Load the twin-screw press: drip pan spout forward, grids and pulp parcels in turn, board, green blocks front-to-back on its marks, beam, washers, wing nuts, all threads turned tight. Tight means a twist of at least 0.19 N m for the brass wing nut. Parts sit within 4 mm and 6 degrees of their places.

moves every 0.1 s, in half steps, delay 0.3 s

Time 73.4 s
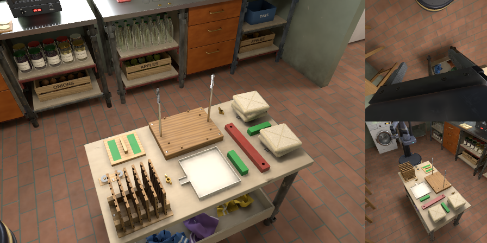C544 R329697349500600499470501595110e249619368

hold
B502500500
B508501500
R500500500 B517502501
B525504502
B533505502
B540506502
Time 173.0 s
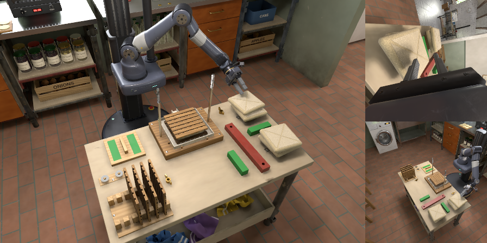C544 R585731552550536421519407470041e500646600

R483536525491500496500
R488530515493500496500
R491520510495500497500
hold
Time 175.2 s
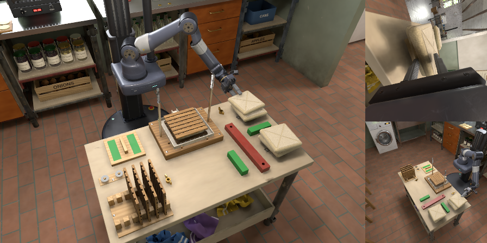C544 R585745554552524418512403480041e509660602

hold
hold
hold
hold
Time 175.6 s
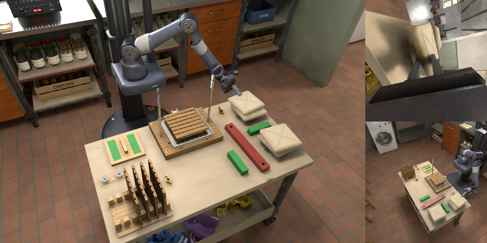C544 R585745553552523418512403480027e509660602

R500496500
hold
R500496500500500500500
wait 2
R500494500500500500500
R502488501502502501500
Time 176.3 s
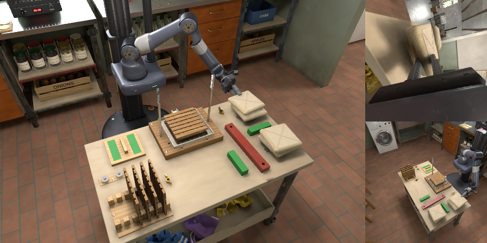C544 R585745554551523417512403480027e509660602

R501478498
R499468498
R495456497496500499500
R491444494494500498500
R485430486490500497500
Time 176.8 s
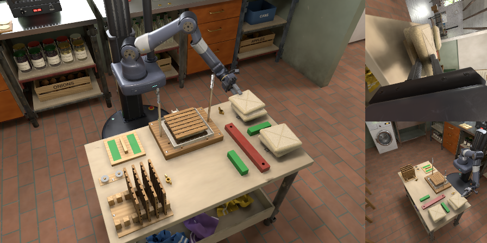C544 R586742553551525417513403479026e507657602

R479416478485500496500
R470410472481502495500
R465404466479502494500
R462400463475502493500
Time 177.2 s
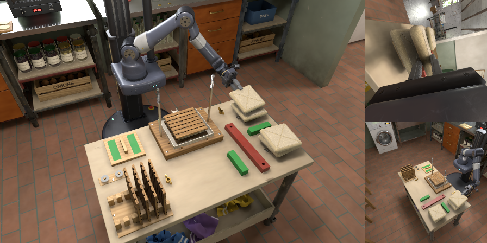C544 R583730551551521416512402483025e502648601

R461400461475502493500
R459400460475504491500
R457400460476506490500
R454402461478506490500
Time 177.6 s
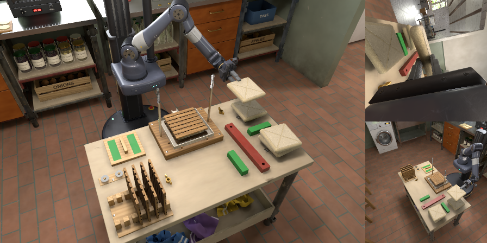C544 R576709544550506414509400498025e493638597

R452406461480506489500
R447408457481506487500
R444416454483506485500
R438420451488508484500
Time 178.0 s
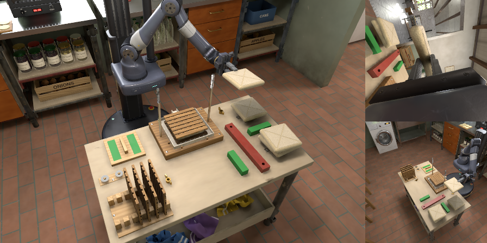C544 R567688535547489412503401514025e483629594

R433426449489510485500
R427436448492510483500
R423446445496510484500
R418460443498510485500
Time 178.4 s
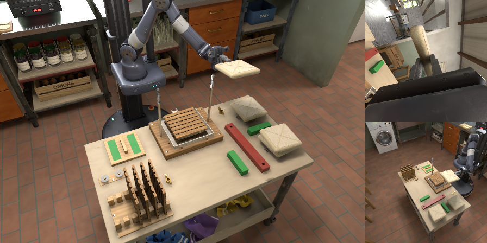C544 R554671524541476412494403523025e472622590

R413476444500510485500
R413494444503508488500
R415514447506508491500
R420536456509506496500
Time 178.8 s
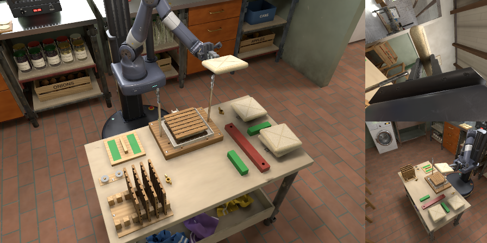C544 R537661512532471410486404525025e462618588

R427556464512502501500
R432572474513500505500
R442584485514498508500
R451592498516498510500
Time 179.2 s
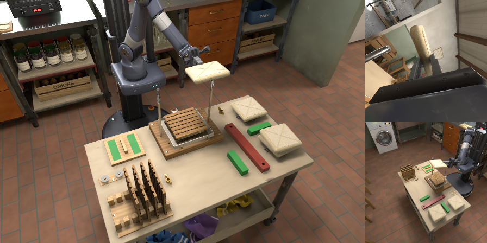C544 R520667501527477406483403519025e456616584

R457596505517496513500
R463596515515494512500
R469598525515492512500
R475596533515490512500
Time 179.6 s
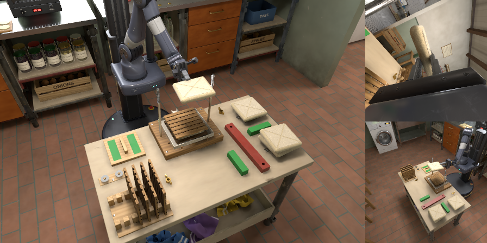C544 R507689499530495405492400503025e457618579

R482588537512488509500
R487582534510490509500
R494572523509492506500
R499556512505494503500
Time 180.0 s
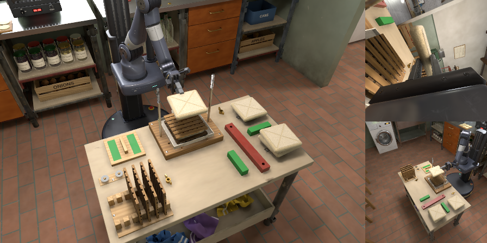C544 R502709504537508407501400491025e464623572

R501540504
R501522498498498499500
R501510496
R499502498
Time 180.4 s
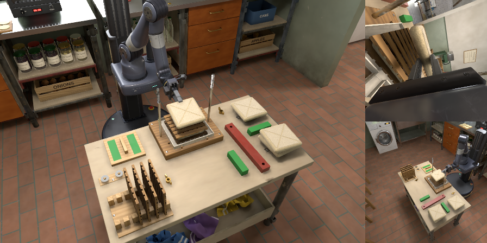C544 R501724508542517411506401485025e472631565

hold
hold
R498500499494502498500
R496504499
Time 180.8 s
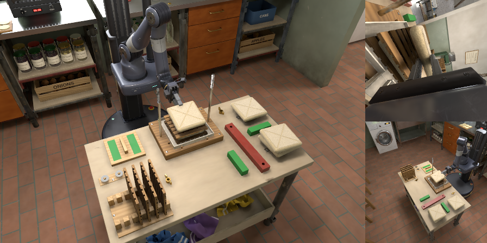C544 R502727508542517411507401484025e473633563

R496512499
R496520499496500499500
R498518499
R498510501
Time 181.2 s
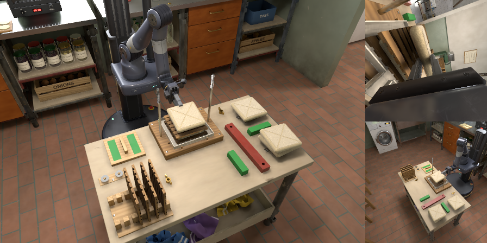C544 R502729508541516410506401486025e475635562

R498502501
hold
hold
hold
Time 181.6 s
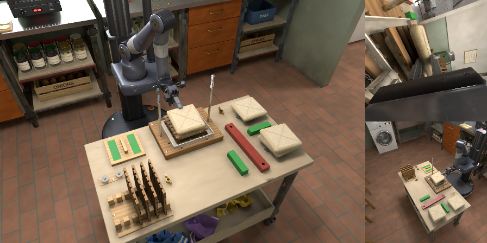C544 R501732508541515410506401487025e478639559

R498498499500500500514
hold
hold
hold
hold
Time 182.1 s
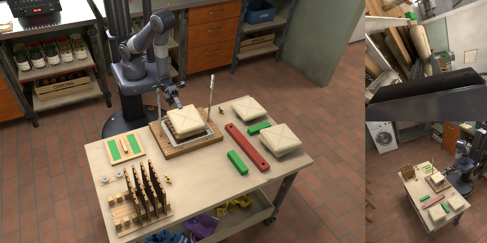C544 R501732508542515410506401486034e478639559

hold
R500498500507500504500
R501500498516498508500
R501500498526498511500
R501500498531500514500
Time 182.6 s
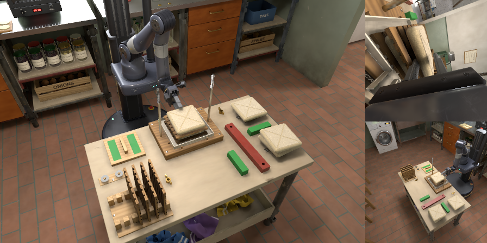C544 R502732508541516410507401486039e477637560

R501500498535500515500
R499502498533500515500
R498500501529500514500
R496500509524500510500
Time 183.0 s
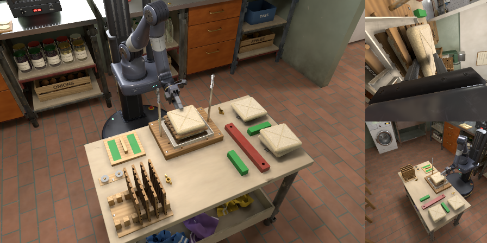C544 R502733507539538416516407466039e466626567

R491500518513498505500
R488498524
R487494528500500500500
R486490529
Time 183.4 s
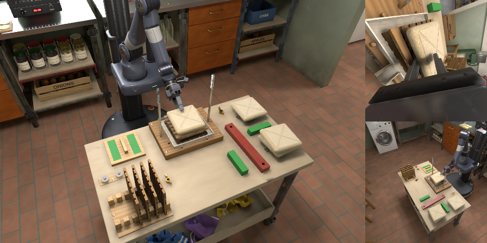C544 R502733508535557426524418448039e459621573

R487484526
R489482520
R491488512
hold
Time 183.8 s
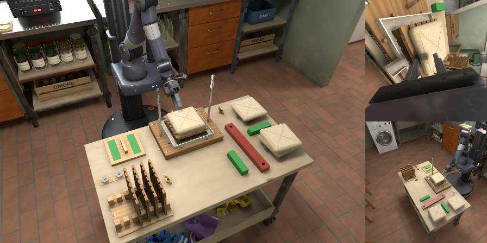C544 R499732514535558426525418448039e456618577

hold
hold
hold
hold
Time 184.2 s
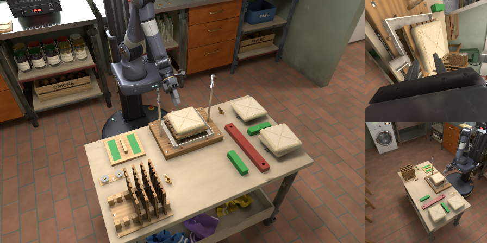C544 R498730516535558426525418448039e454617579

R500500500
hold
R498500499
R498500499
hold
R498498499500500500485
R495494503499498502500
R489486503499498504500
R474476497495494511500
R456468486491490518500
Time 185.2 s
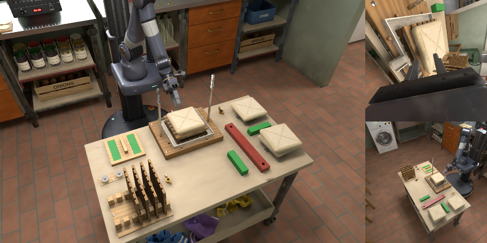C544 R498730515535558426525418448033e454617579

R439460472487486528500
R428454459483482535500
R420452442481482541500
R419456429482484545500
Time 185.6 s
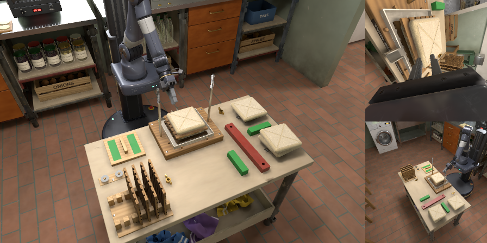C544 R491724514533558425537419454024e445613584

R425460416481482549500
R431466408485482548500
R438472397490482545500
R448478391493482542500
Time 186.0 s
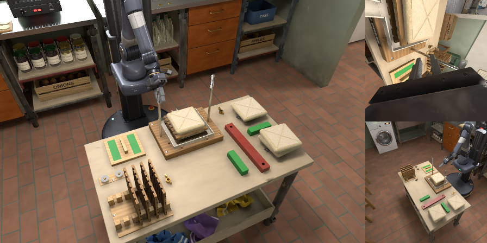C544 R474714500525556421566431472024e435611587

R457486387496480538500
R466492386499476535500
R469496382502474532500
R473500383505472528500
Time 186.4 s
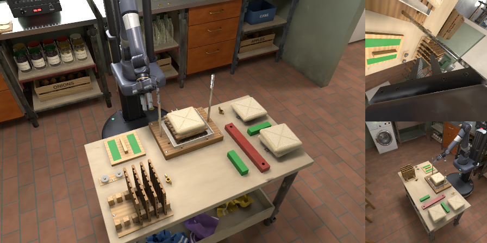C544 R461709477518558420589456487024e434613577

R473504383504470524500
R473504383505468522500
R472504385503466521500
R471506389501466519500
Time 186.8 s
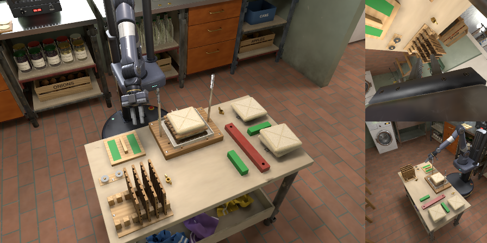C544 R455708451519564426597478506024e433621559

R475510398500470516500
R480512412498474514500
R486512434497480510500
R490512452497486505500
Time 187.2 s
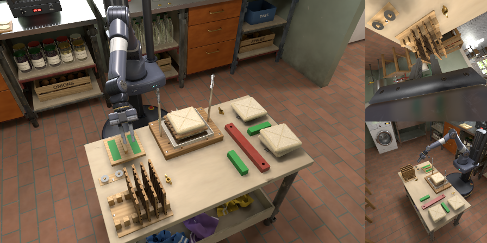C544 R448710426526570433595493530024e429635540

R497508472
R501506488
R503500497
R502500501500500500500
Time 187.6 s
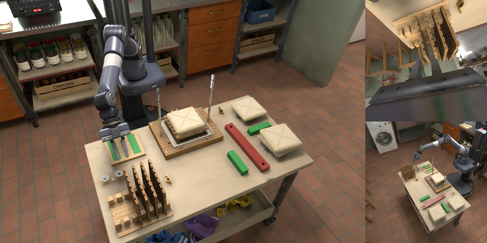C544 R445714412530571437590500543024e427646530

hold
R499498502
hold
hold
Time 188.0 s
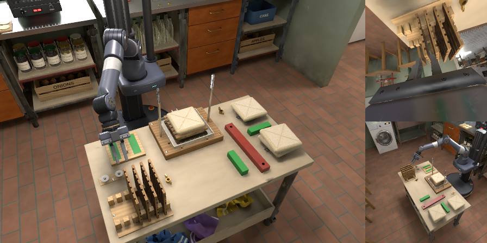C544 R446714411531571436590500543024e427647529

hold
R499496504
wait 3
R502502499
R503506495
R505512489
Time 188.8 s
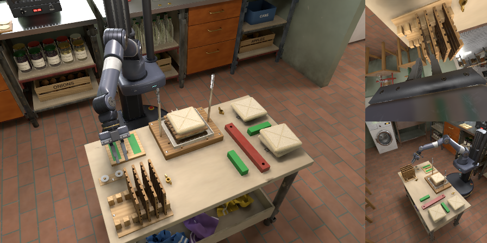C544 R446714411530571436590500543024e427647529

R506514485498500501500
R509520482
R509518482
R505514487
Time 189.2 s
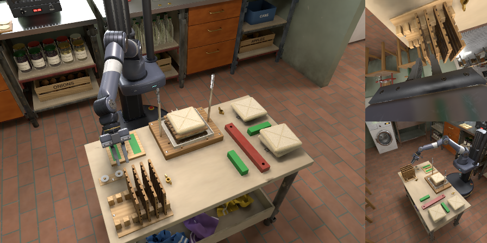C544 R447717409530571436590500543024e428650527

R502506492
hold
hold
hold
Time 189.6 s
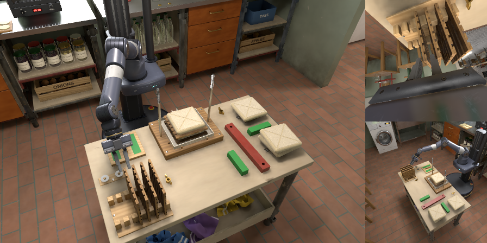C544 R448720405530571436590500543024e429655524

R499498502500500500477
hold
hold
hold
hold
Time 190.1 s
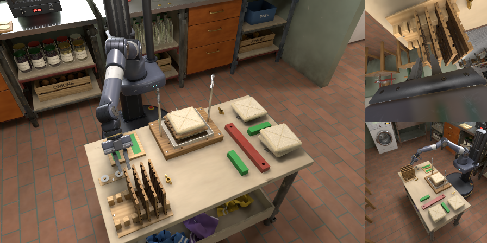C544 R448720405530571436590500543016e429655524

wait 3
R499494504
R498486506
R497470510
R494454515
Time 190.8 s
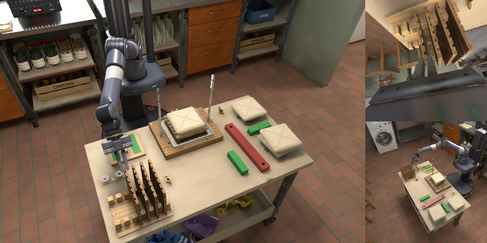C544 R448720405530571436590500543010e429655524

R491436525499498502500
R489424532501500504500
R493420544505502512500
R497420553508504519500
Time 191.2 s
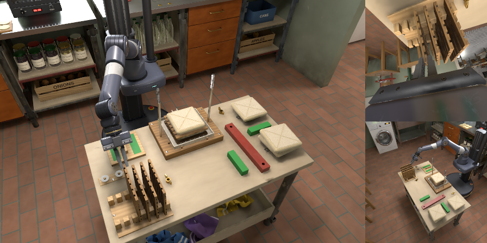C544 R448713408530571436590501543010e428649528

R498420562509508527500
R499418568510512534500
R501418566507516537500
R506416566503518538500
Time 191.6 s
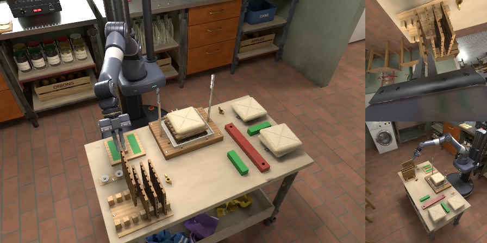C544 R446694419517578440591511540010e431636539

R514416564497518536500
R523414564495518534500
R531418562491518533500
R540422560488518532500
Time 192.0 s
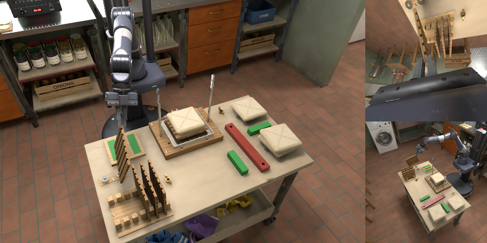C544 R447679432491581442589533531010e438627551

R548428562483516533500
R552434561481514532500
R559438561477512531500
R564442562473512530500
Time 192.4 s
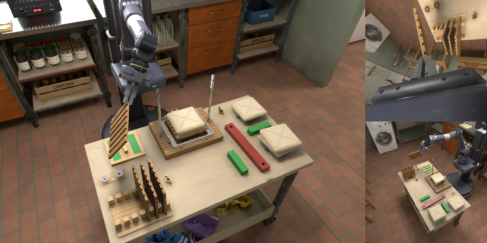C544 R454661445463570439582556515010e445622561

R569450561472508530500
R573458562472504528500
R576468563472502528500
R576476563473498526500
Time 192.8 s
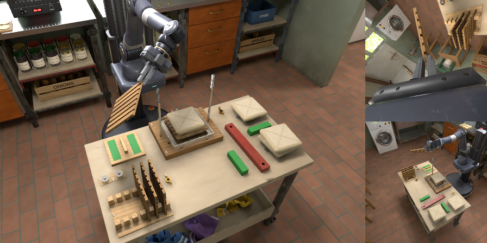C544 R468648459443548433567574496010e453621568

R580488564473494524500
R578496566476490523500
R575510567477486523500
R570522566482486522500
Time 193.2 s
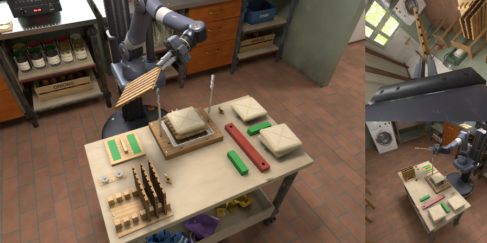C544 R485642473437521425551583480010e461621574

R565536567487484519500
R559546567491482518500
R547556564495482519500
R540568562499484520500
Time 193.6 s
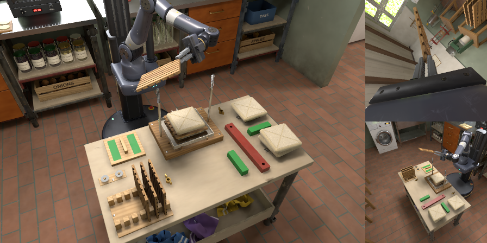C544 R503646488443498418539587471010e467622579

R530576559503484519500
R522580557505486520500
R513586555508488519500
R505590551511488520500
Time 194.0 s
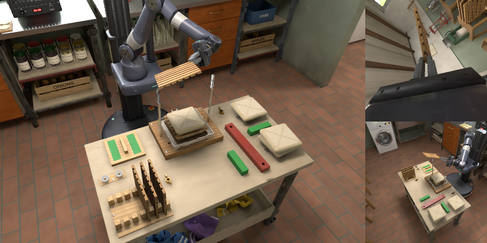C544 R514660502456489411530592474010e473624584

R499594545511490520500
R496596540512494518500
R497598534512498518500
R496600530512500516500
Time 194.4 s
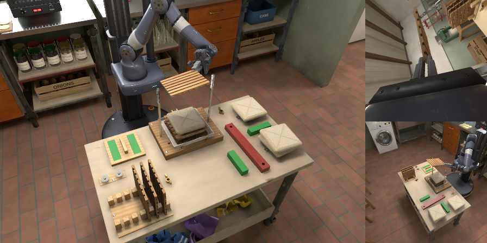C544 R517680514467490406518597483010e479627587

R498600524513500514500
R502596517512502511500
R504590507508504508500
R504582501505504505500
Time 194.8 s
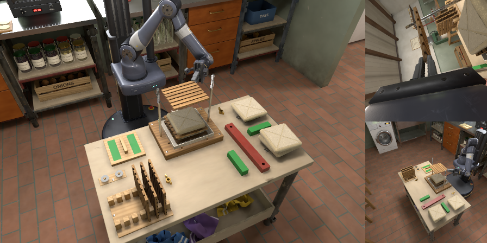C544 R516703521470495405506600493010e490636588

R499562496
R496544493502500501500
R496526493
R498512493
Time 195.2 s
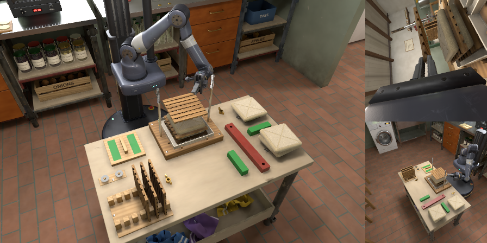C544 R517722523468500405501600499010e499647586

R497504497498500501500
hold
R498498499
hold
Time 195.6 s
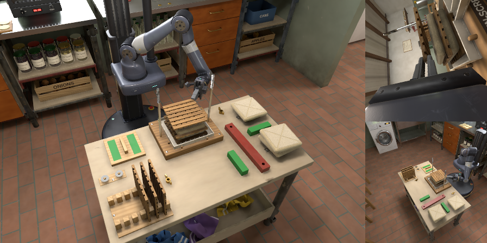C544 R517727521468501405501600500010e501650585

hold
hold
hold
hold
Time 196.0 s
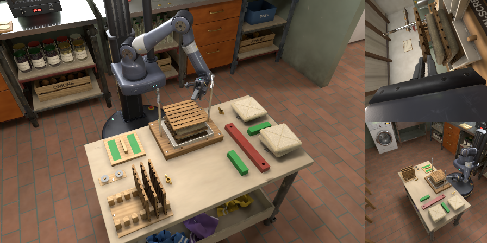C544 R517728521468500405500600500010e501650585

hold
R498500499498498501500
R499506498496494501500
R499514498496492501500
R499520498496494501500
R498518499
R498514499
hold
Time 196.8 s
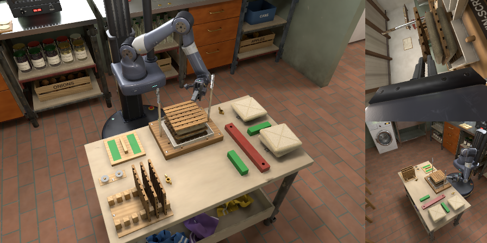C544 R517730521472498404500600498010e503653584

hold
hold
R498498499
hold
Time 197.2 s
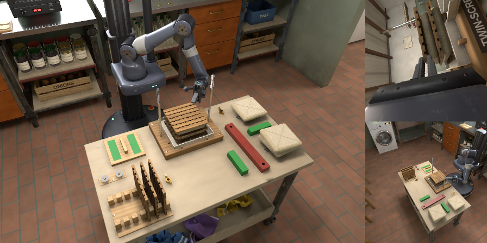C544 R517732521472497404500600497010e504655584

hold
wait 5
R498498499498500499510
R498498499500500500500
R498500499
